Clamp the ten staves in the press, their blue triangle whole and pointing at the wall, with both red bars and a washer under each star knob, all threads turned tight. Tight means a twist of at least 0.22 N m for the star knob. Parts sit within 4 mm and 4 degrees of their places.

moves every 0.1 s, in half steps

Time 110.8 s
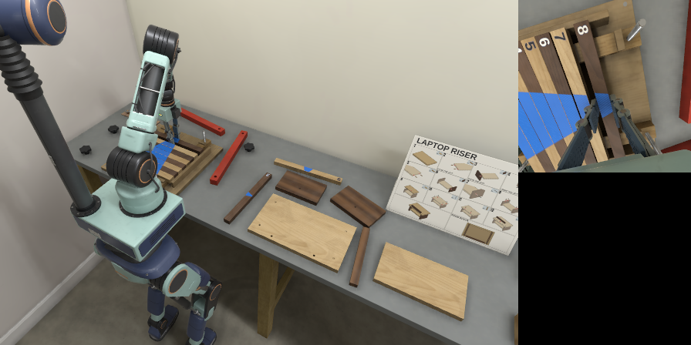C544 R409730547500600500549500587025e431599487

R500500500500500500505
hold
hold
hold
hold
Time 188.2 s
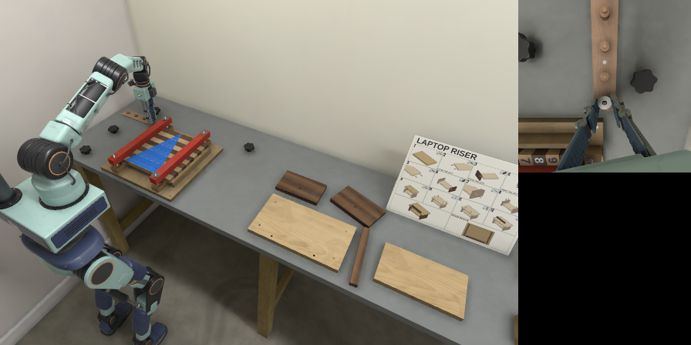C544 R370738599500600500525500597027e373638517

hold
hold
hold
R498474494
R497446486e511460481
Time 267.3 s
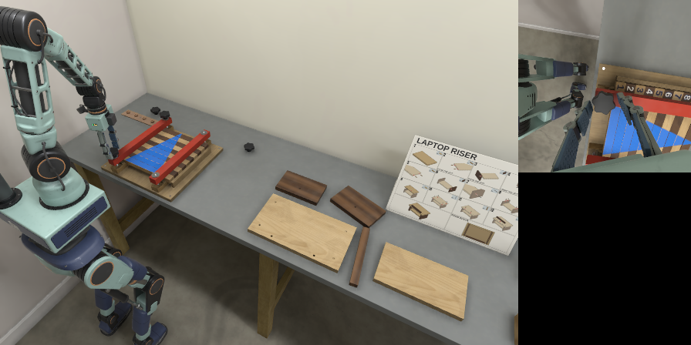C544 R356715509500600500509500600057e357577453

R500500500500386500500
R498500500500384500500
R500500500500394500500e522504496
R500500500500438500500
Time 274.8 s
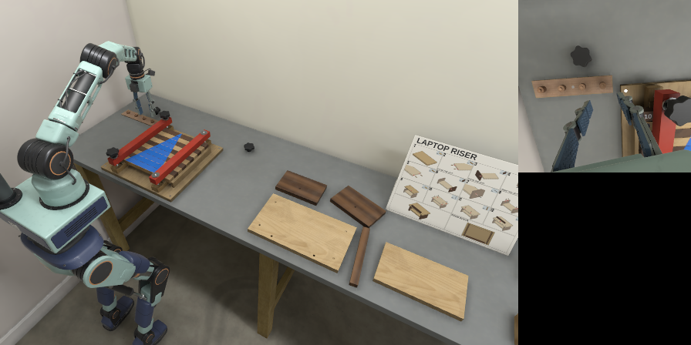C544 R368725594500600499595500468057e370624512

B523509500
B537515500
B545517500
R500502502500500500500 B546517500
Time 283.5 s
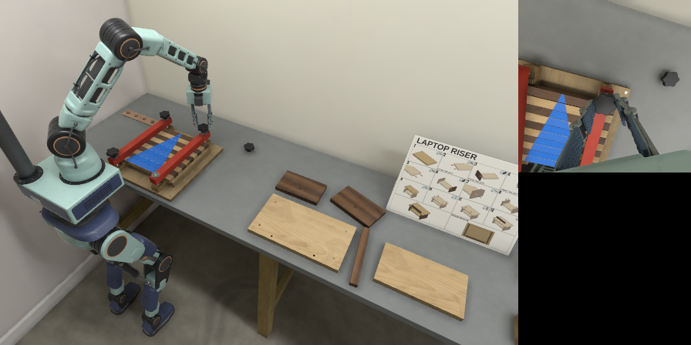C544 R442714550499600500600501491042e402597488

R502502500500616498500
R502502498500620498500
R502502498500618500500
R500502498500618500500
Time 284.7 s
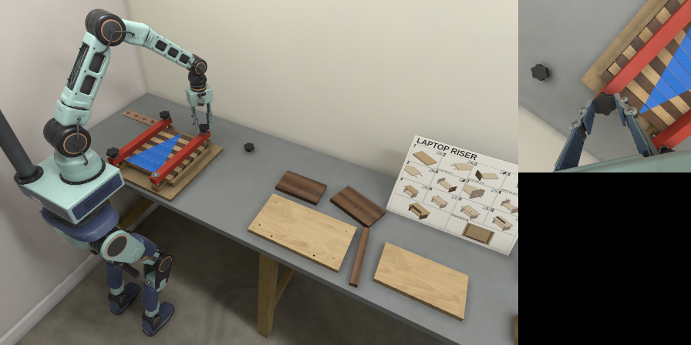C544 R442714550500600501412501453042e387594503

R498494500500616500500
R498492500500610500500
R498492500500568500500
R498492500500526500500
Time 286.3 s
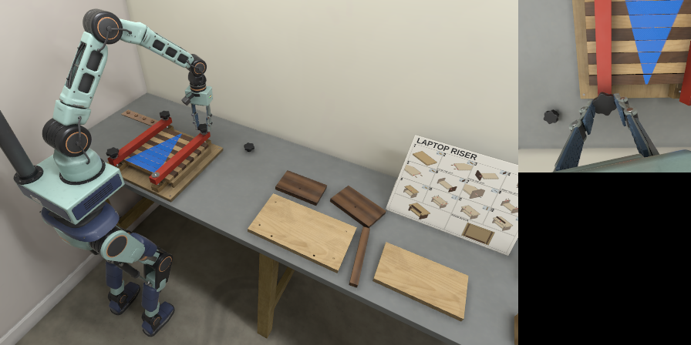C544 R442714550500600501404500527044e383594507

hold
hold
hold
R500498500498468500500
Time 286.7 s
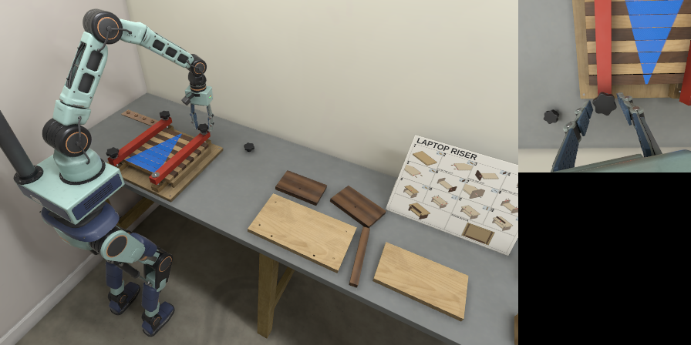C544 R442714550500600501404500527057e383594507

R500494498498422500500
R500494498500392502500
R500498498500384502500
R502500500500384500500
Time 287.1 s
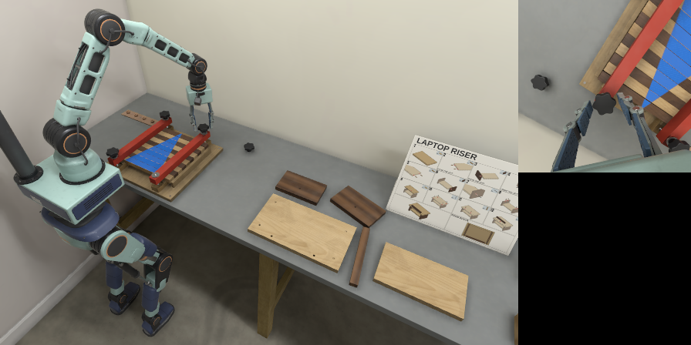C544 R442713550500600500406500467057e387594503

R500500500500386500500
R500500500500384500500
R502500500500384500500e526502474
R502500500500386502500
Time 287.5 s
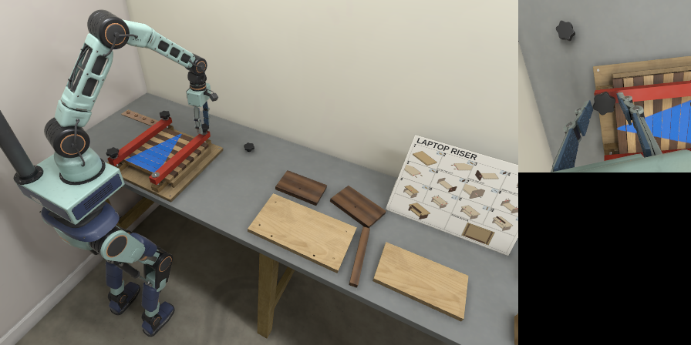C544 R442713550500600500465500406057e391594498

R502502500500386502500
R500502502500386500500
R498502502500386500500
R498500500500384500500
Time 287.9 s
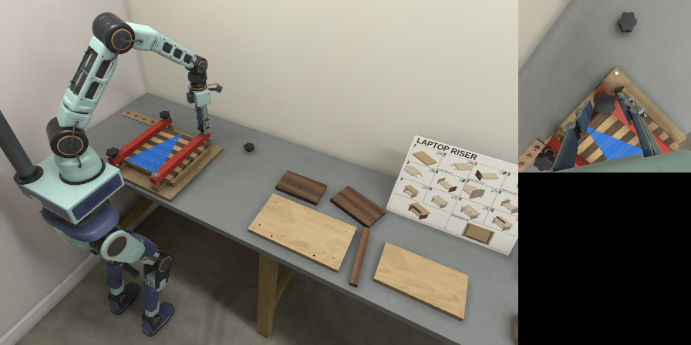C544 R442714550500600500558500418057e396594494

R500500500500384500500
R500500500500384500500e528510474
R500502502498386500500
R500502500498386500500
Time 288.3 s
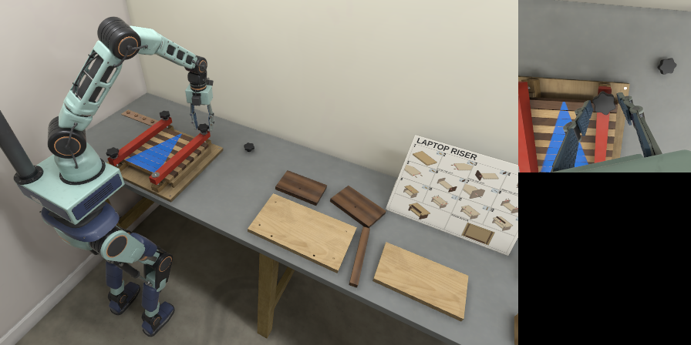C544 R442714550501600500600499492057e402596488

R498500502500386502500
R500500500500386502500
R500502500500386500500
R498502500500386500500e530518472
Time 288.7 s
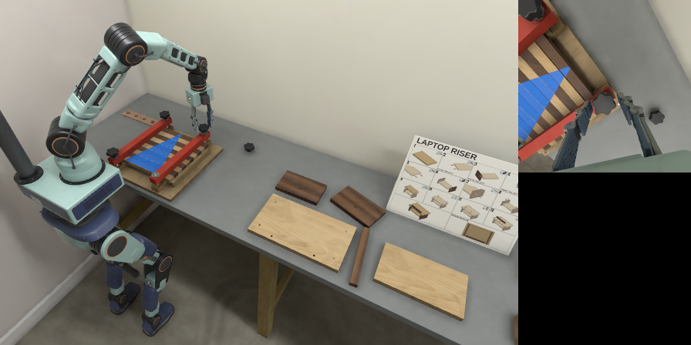C544 R442714550500600500570500571057e407599484

R498502500500386502500
R502500498500384502500
R500500500500384500500
R498500500500414500500
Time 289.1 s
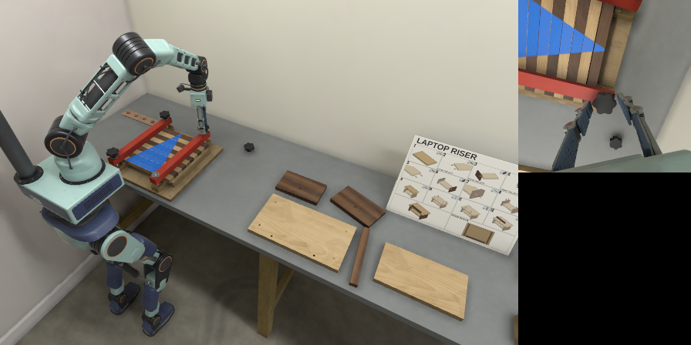C544 R442714550500600500490500599057e413603478

R500500500500464500500
hold
hold
R498500500500500500478
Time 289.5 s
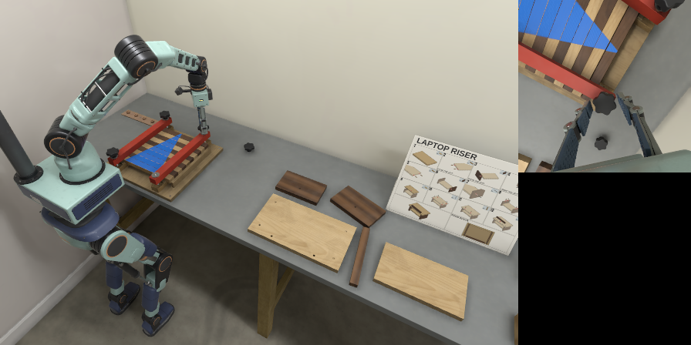C544 R442714550500600500474500597057e414604477

hold
hold
hold
hold
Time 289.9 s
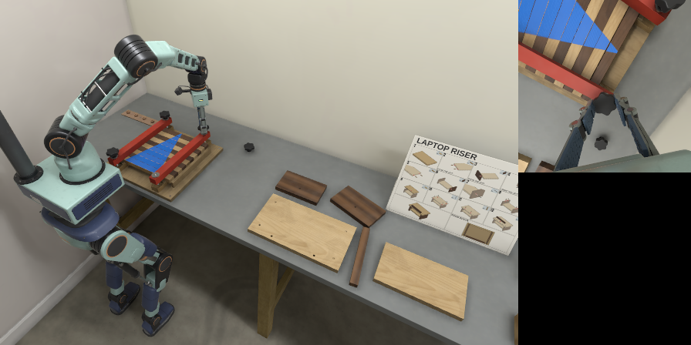C544 R442714550500600500474500596043e414604477

hold
R500502500500512500500
R502502500500554500490
R502502500500596500500
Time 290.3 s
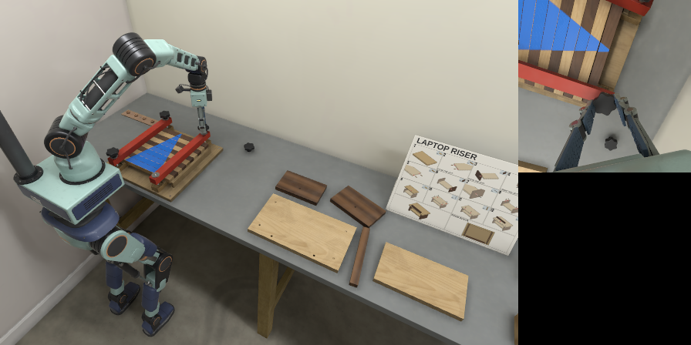C544 R442714550500600500501500600042e413603478

R502502500500612500500e476482520
R502502500500616498500
R502502500500614498500
R502502500500614498500
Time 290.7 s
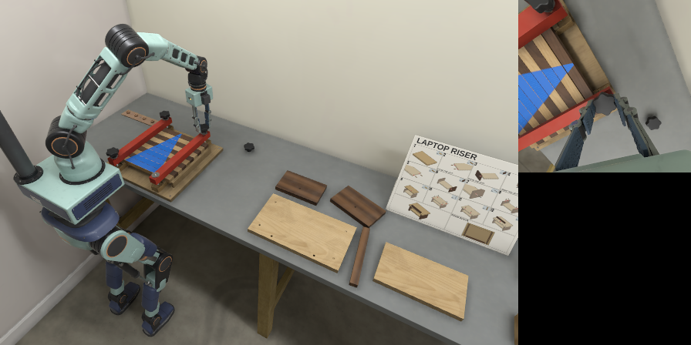C544 R442714550500600500577500564042e407599483

R502502500500614498500
R502502498500614498500
R502502498500616498500e478490521
R502502498500616498500
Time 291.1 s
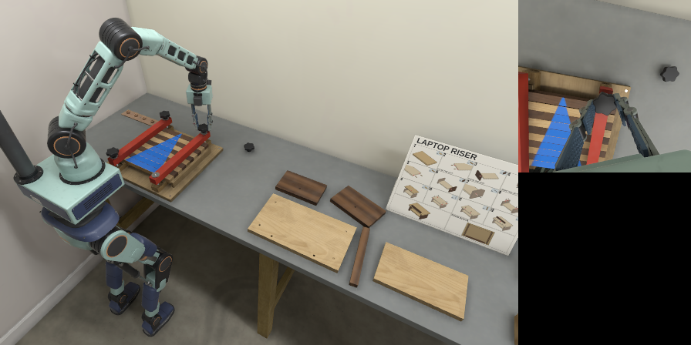C544 R442714550500600500598501482042e402597489

R502500498500616498500
R500500498498614498500
R500500498498616498500
R500500496498616498500
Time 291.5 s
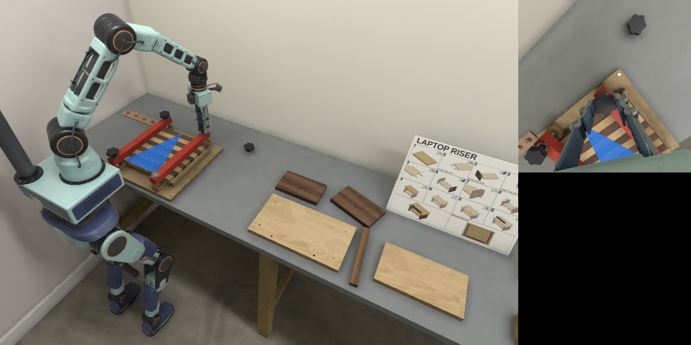C544 R442714550500600501559501419042e397595494

R500500496498616498500
R498500496498616498500
R498500498498616500500e480498521
R498500498498614500500
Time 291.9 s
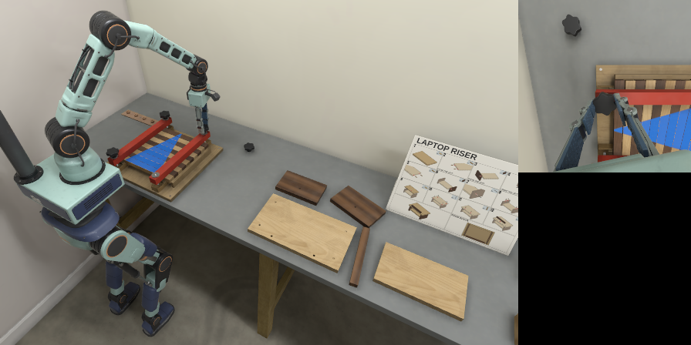C544 R442714550500600501465501406042e392594498

R498500498498614500500
R498500498498616500500
R498500498498616500500
R498500498498616500500
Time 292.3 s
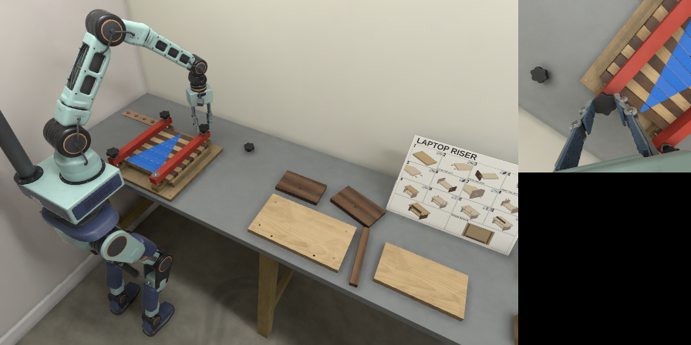C544 R442714550500600501406500466042e387594503

R498500500498614500500
R498500500498604500500e485504519
R498500500498562500500
hold
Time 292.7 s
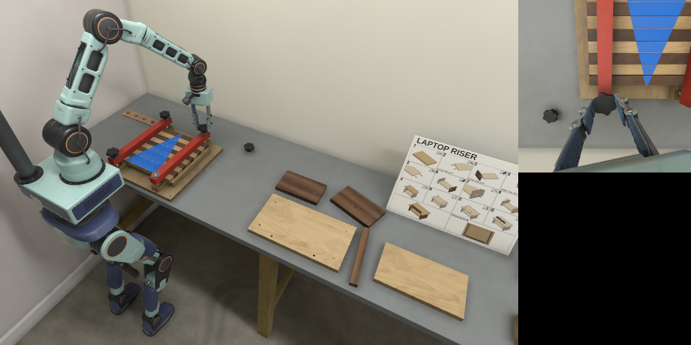C544 R442714550500600501403500525042e383594507

hold
R500500500498500500515
hold
hold
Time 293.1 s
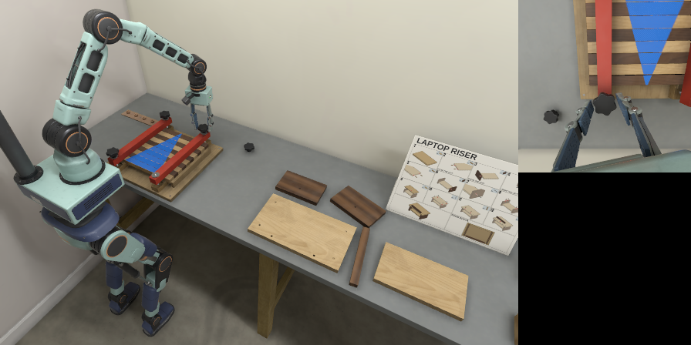C544 R442714550500600500403500526057e383594507

hold
hold
R500500500500470500500
R500500500500422502500
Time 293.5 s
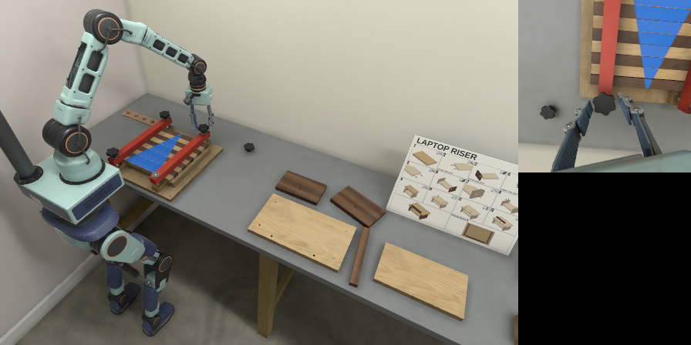C544 R442714550500600500400500509057e384594507

R500500498500394502500
R500500498500386500500
R500500500500384500500
R502500500500386502500
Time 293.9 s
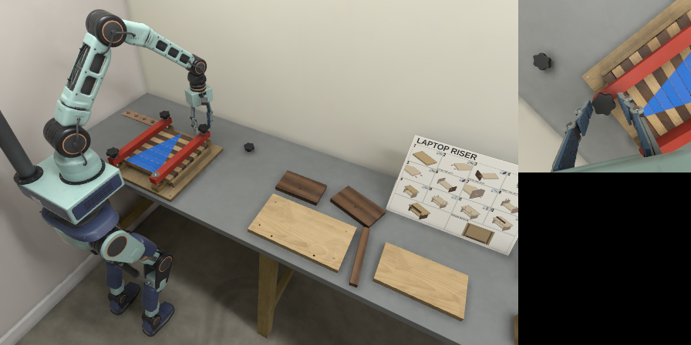C544 R442714550500600500421500439057e388594503

R502500500500386502500
R502500500500384500500
R500500500500384500500e526502472
R500500500500384502500
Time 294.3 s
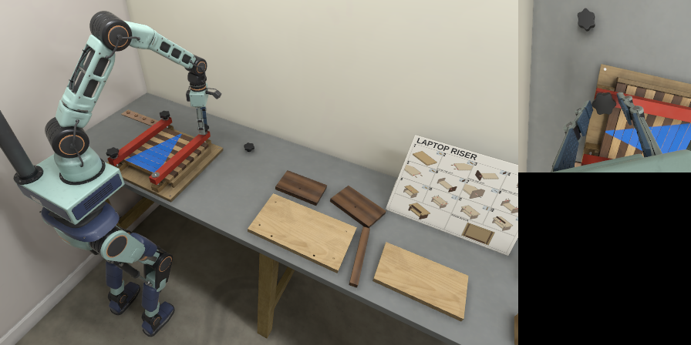C544 R442714550501600500496500400057e393594497

R502500500500384502500
R500500502500386502500
R498500502500386500500
R500500500500386500500
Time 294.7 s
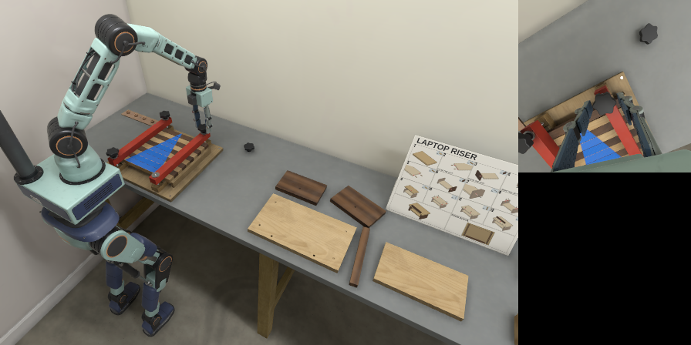C544 R442714550500600500582500442057e398595492

R500500500500386502500
R500502502500388502500
R500502502500386500500e528512474
R500500500500384500500
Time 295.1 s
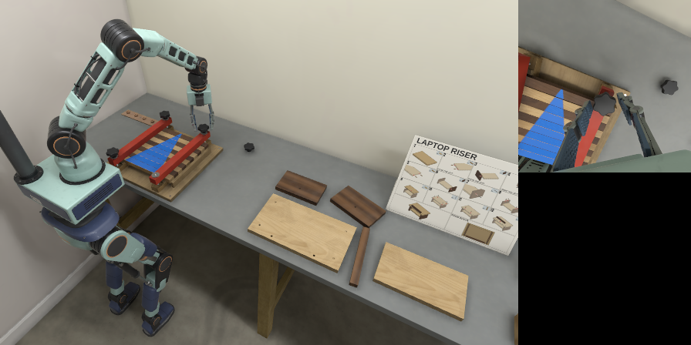C544 R442714550500600500597500525057e403597487

R500500498500384500500
R498500500500386500500
R498500500500388502500
R500500500500386502500
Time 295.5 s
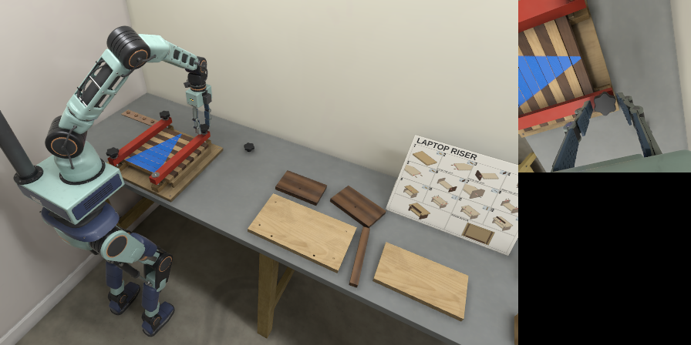C544 R442714550500600500544500590057e409600482

R500500500500386500500e530522472
R498502500500384500500
R500500500500414500500
R502500500500460500500
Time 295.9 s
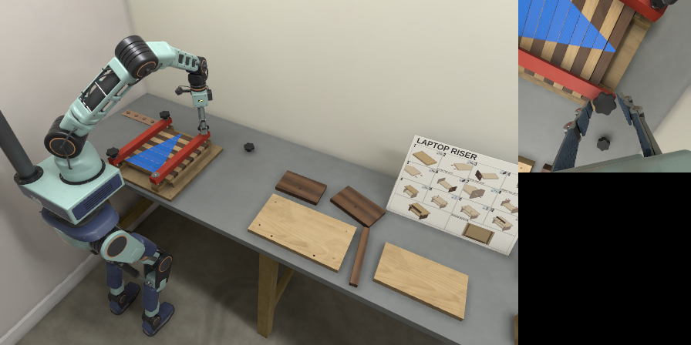C544 R442714550500600500475500597057e414604477

R500500500
hold
R498500500500502500478
hold
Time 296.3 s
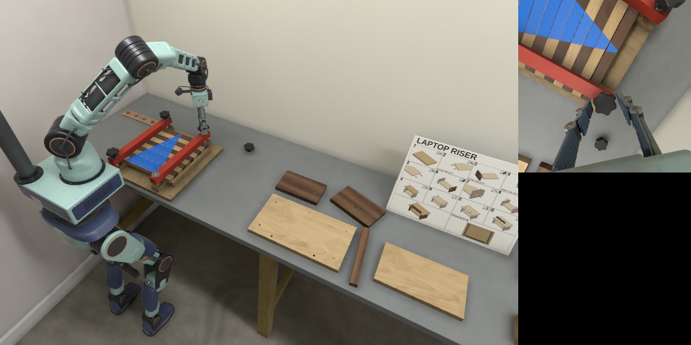C544 R442714550500600500474500597052e414605477

hold
hold
hold
R500500500500530500500
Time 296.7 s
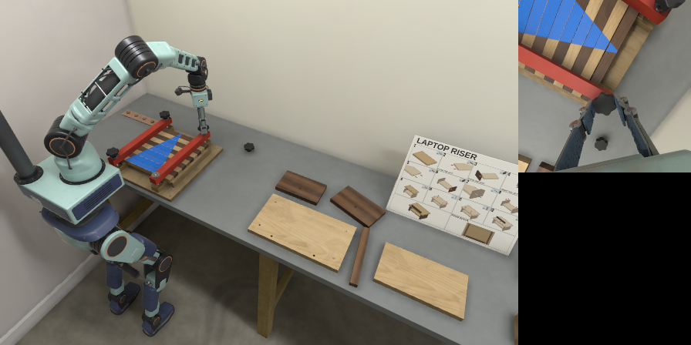C544 R442714550500600500477500597042e414604477

R502500500500576500500
R502500500500606500490
R502500500500616500500
R502500500500614498500
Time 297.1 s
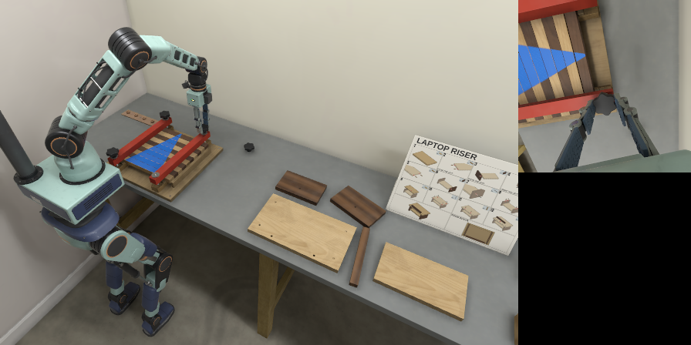C544 R442714550500600500552500586042e409601481

R502500500500616498500e476484522
R502500500500618498500
R502500498500616498500
R502500498500614498500
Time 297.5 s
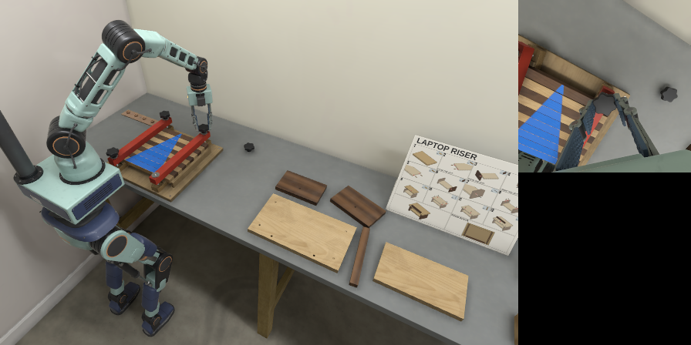C544 R442714550500600500599500515042e404598487

R502500498500614498500
R502500498500616498500
R500500498498616498500
R500500498498614498500
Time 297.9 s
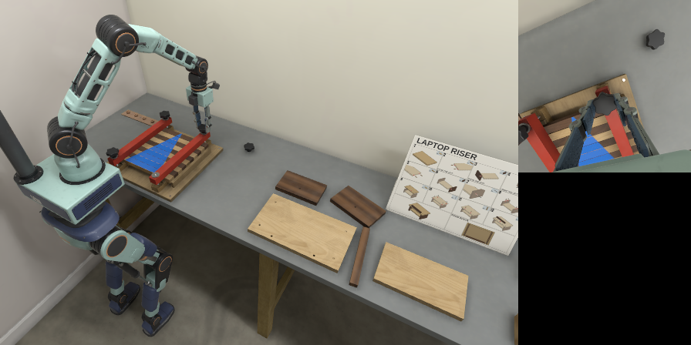C544 R442714550500600501575501434042e399595492

R500500496498614498500e479494519
R500500496498616498500
R500500496498618498500
R498500498498616500500
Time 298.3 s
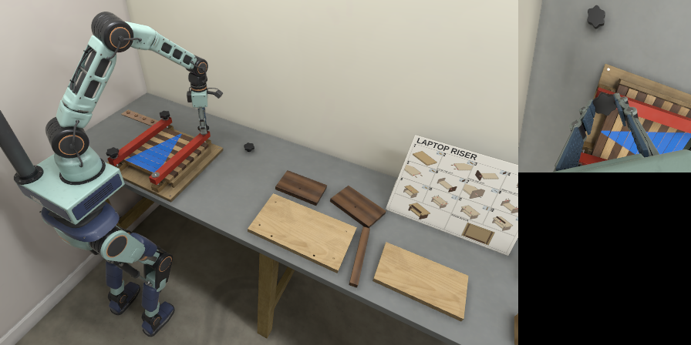C544 R442715550500600501509501400042e394594496

R498500498498616500500
R498500498498614500500
R498500498498614500500
R498500498498616500500
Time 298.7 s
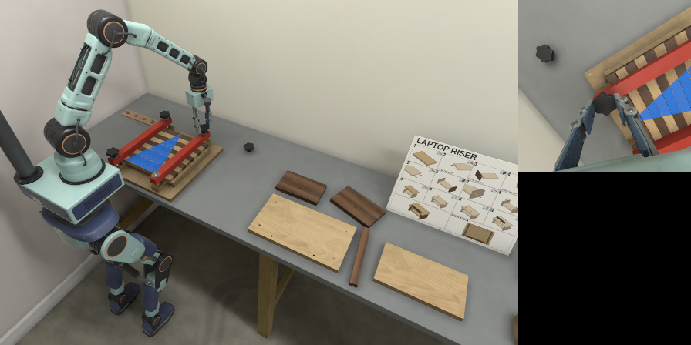C544 R442715550500600501422500438042e389594502

R498500498498614500500
R498500500498614500500e482502521
R498500500498616500500
R498500500498586500500
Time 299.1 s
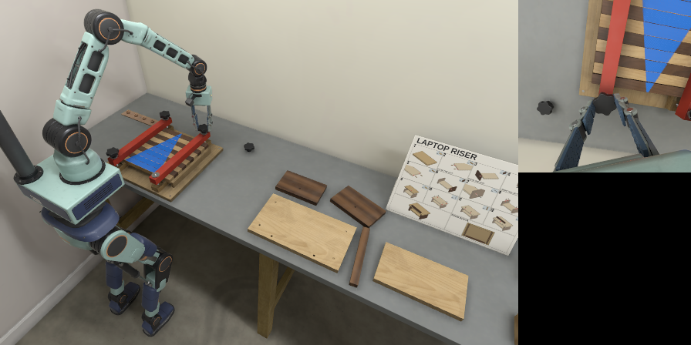C544 R442715550500600501401500517042e384594506

R498498500498540500500
hold
hold
R500498500498500500515
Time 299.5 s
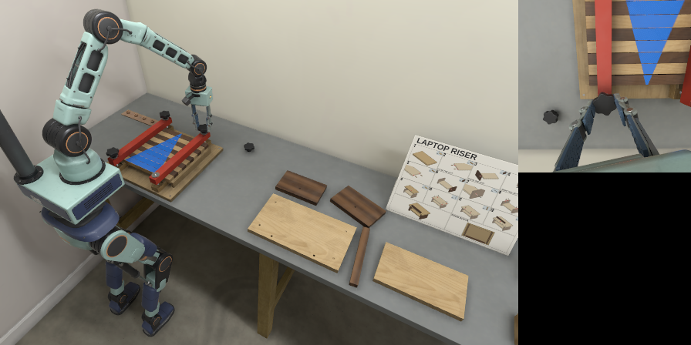C544 R442715550500600500404500526042e383594508

hold
hold
hold
R500502500500488500500
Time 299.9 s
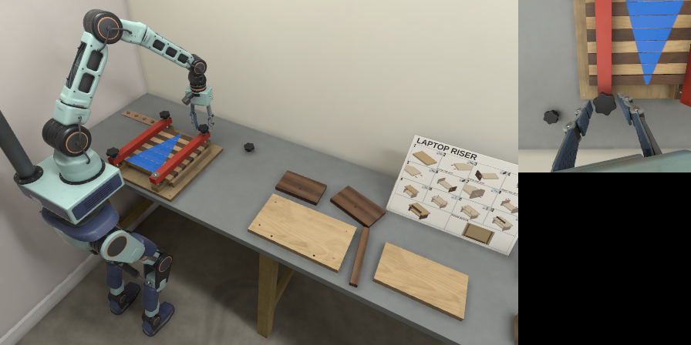C544 R442714550500600500404500526057e383595508

R500502500500446500500
R500500498500406502500
R502498498500388502500
R502500500500384500500
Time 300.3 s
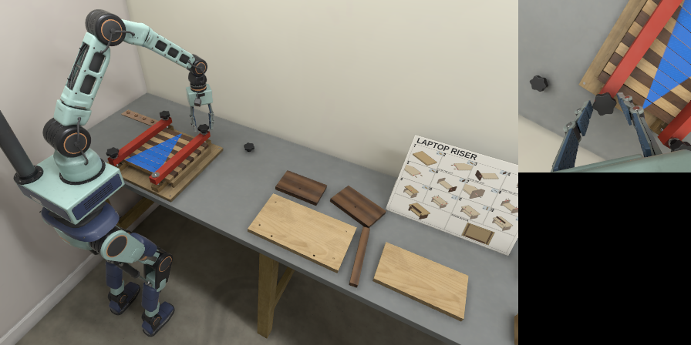C544 R442715550500600500409500458057e386594505

R500500500500384500500
R500500500500384502500
R502500500500384502500e526502472
R502502500500384500500
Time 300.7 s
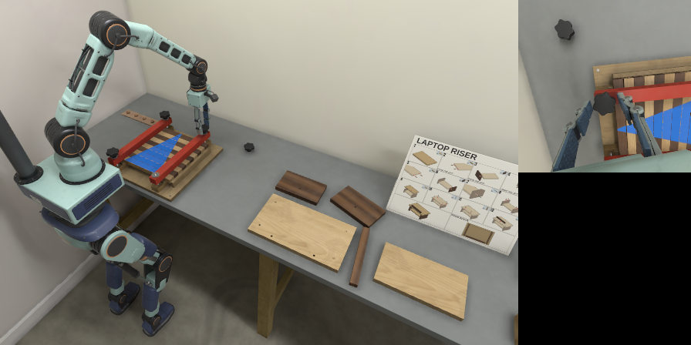C544 R442715550500600500475500403057e391594499

R500500500500386500500
R500500502500386502500
R500500500500384502500
R500500500500386502500
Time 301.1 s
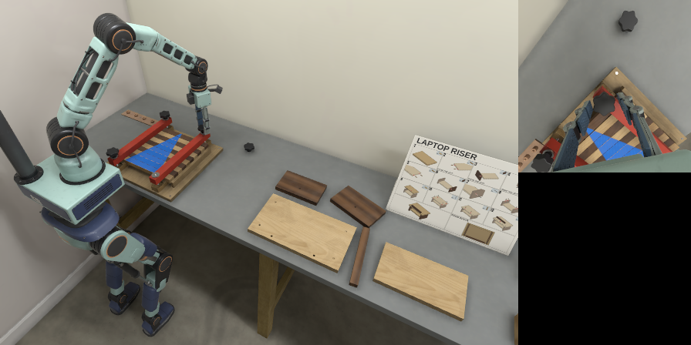C544 R442715550500600500558500419057e396595495

R498500500500386500500e526506474
R500500502500386500500
R500500500500386500500
R500500502500386502500
